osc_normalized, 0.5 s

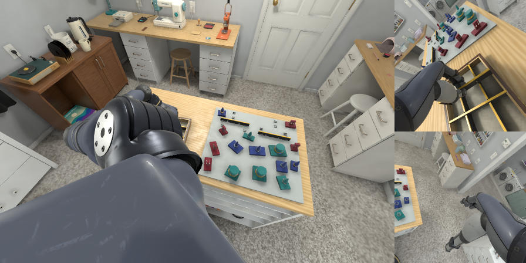R 496 -114 1337, 0 0 -100, 100 0 0, 96, tips 15 -12 123, 21 106 124, 4 106 125, -13 107 122, -28 104 102. L 207 573 921, 4 -1 -100, -75 66 -4, 0, tips 15 -40 125, 23 -55 125, 6 -55 126, -10 -42 59, -21 -41 54. Base. Head 62 54. Camera 85 64 1575, 28 52 -81, 88 -47 0

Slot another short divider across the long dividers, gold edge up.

[0.000, 0.000, 0.000, 0.000, 0.000, 0.000, -1.00, 0.000, 0.000, 0.000, 0.000, 0.000, 0.000, 0.000, 0.000, 0.000, 0.000, 0.000, 0.000, 0.000, 0.000, 0.000, 0.006, -0.003, -0.025, 0.011, -0.007, 0.013, 1.00, 0.001, 0.006, 0.004, 0.000, 0.000, 0.000, 0.000, 0.000, 0.000, 0.000, 0.000, 0.000, 0.000, 0.000, 0.000, 0.000, 0.000, 0.000, 0.000, 0.000]
